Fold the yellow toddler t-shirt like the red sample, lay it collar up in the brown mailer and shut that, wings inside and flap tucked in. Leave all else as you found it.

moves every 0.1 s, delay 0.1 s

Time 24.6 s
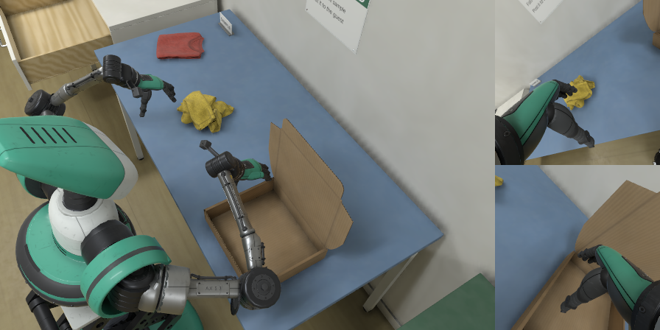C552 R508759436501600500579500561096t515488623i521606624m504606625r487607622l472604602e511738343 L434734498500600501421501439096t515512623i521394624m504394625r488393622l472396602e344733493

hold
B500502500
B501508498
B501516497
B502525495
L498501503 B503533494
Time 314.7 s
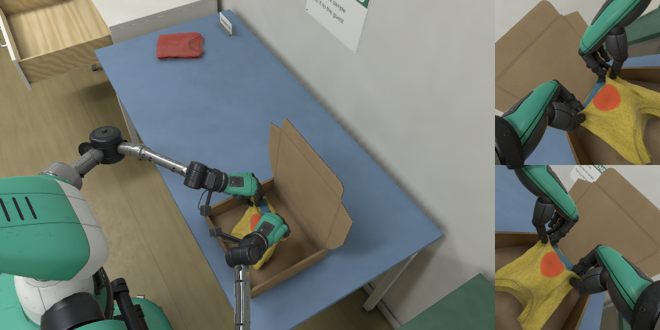C552 R527759393525593526550465579002t516536625i522553626m504553625r488548622l472549609e495739279 L515759419535593507406535500001t515466625i520450625m503451625r487453622l473451609e401737456

R511516506497500504500 L511517506498500504500
R510516505497500504500 L510516506497500504500
R509516505498500504500 L509516506497500504500
R509517505498500504500 L509517506498500504500
R509517505498500504500 L509518505498500504500
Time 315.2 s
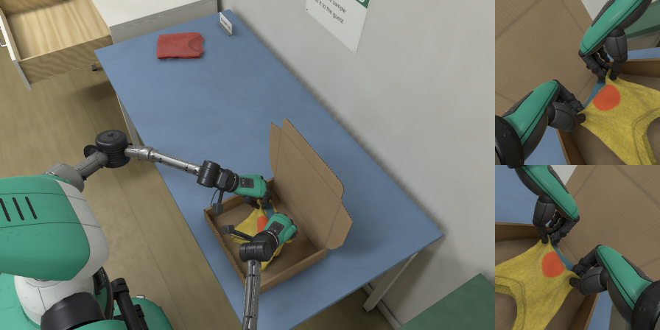C552 R532768396518596522552472580002t516535625i522553626m504553625r488548622l472549609e495741284 L520768422528596503404528498001t515467625i520450625m503451625r487453622l473451609e406739454

R508518505498500504500 L509518504498500504500
R508518504498500504500 L508518504498500504500
R507519504497500504500 L507518504498500504500
R506519503497500504500 L505518504497500504500
R505519503498500504500 L505518503498500504500
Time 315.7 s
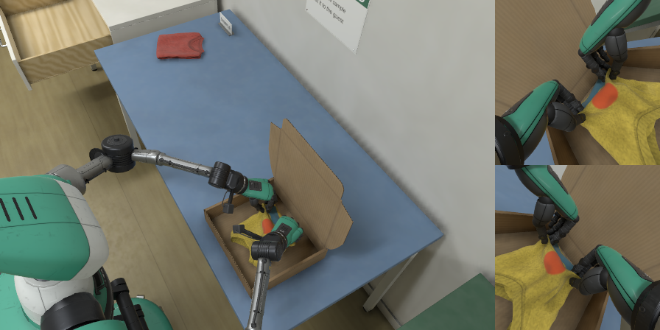C552 R536777398510598518554480582002t516535625i522553626m504553625r488548622l472549609e495743289 L524778424521598499402521498001t515467625i520450625m503451625r487453622l473451609e410741450

R504518502498500504500 L504517503498500504500
R503516502498500503500 L503515501498500503500
R503511501498500502500 L502512501499500502500
R501508501499500502500e500498503 L501509501499500502500e503499498
hold
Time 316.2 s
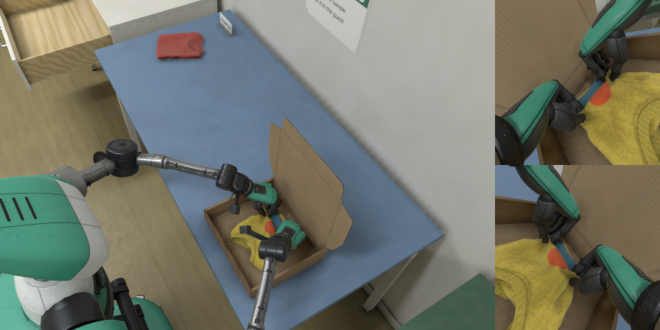C552 R538785399505599514555486582002t516535625i522553626m504553625r488548622l472549609e495744293 L525786425515599496401515497001t515467625i520450625m503451625r487453622l473451609e412742448

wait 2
L500501500
hold
R500499499500500499500 L500498500
R500495499 L499494499501500499500
R499490498501500498500 L498489498502500498500
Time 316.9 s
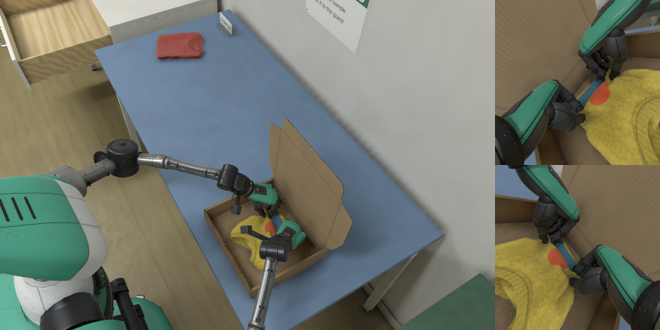C552 R537786399504599514555486582002t516535625i522553626m504553625r488548622l472549609e495743292 L525786425514599496401514497001t515467625i520450625m503451625r487453622l473451609e412742448

R497484497502500497500 L497484498502499497500
R495480496502500496500 L496480497502499496500
R494478496502500495500 L495477497503500495500
R493477496503500495500 L493477496503500495500
R492478495503500495500 L492477496503500495500
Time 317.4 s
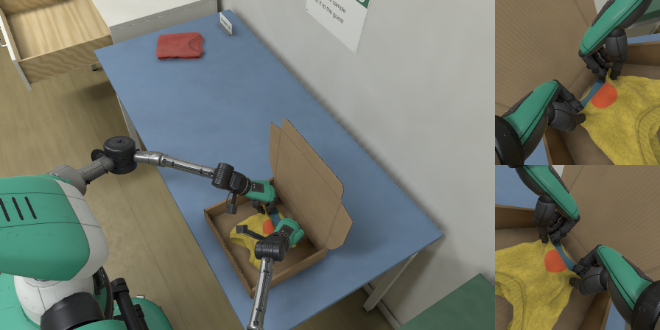C552 R536778398510598517554480582002t516535625i522553626m504553625r488548622l472549609e495742289 L524778424520598500402520497001t515467625i520450625m503451625r487453622l473451609e410741451

R492478495503500495500 L491479495503500495500
R491479495503500495500 L491479495503500495500
R490479495503500495500 L490479494503500495500
R490479494503500495500 L489479494503500495500e491493507
R489479493503500495500 L489480494503500495500
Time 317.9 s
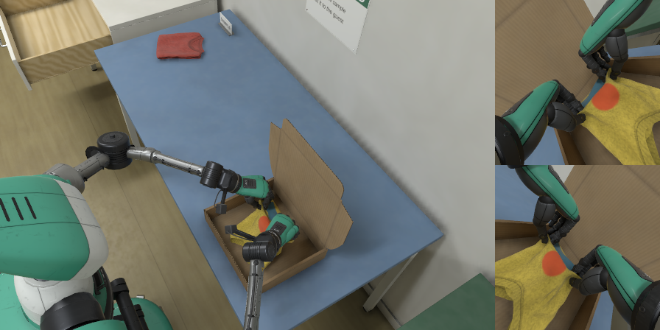C552 R532767396519596522552471580002t516535625i522553626m504553625r488548622l472549609e495740283 L520767422529596505404529498001t515467625i520450625m503451625r487453622l473451609e405739454

R489480493503500495500 L489480494503500495500
R488480493503500495500e500493490 L488480493502500495500
R488480493502500495500 L488480493503501495500
R488480494502500496500 L488481494503501496500
R490480494502500496500 L489480494503500496500
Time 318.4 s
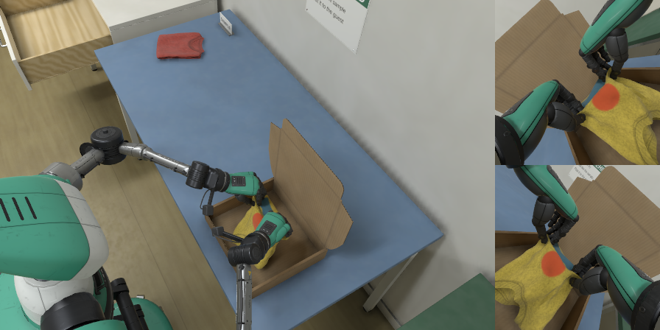C552 R526756392529592527549462579002t516535625i522553626m504553625r488548622l472549609e495737277 L514756418539592510408539501001t515467625i520450625m503451625r487453622l473451609e400736457

R490479494503500496500 L490479494502500496500
R490479494502500496500 L490479494502500496500
R489481493502500497500 L489481494502500497500
R486484492502500497500 L486484492502500497500
R484489491 L484489491
